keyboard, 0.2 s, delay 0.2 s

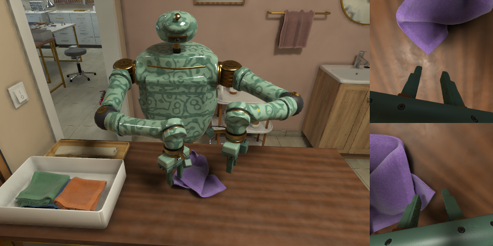R -38 632 659, 0 100 1, -70 1 -71, 40. L 167 576 663, 0 100 0, 46 -1 89, 36. Base. Camera 686, 0 51 86, 100 0 0

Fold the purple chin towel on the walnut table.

R> f14
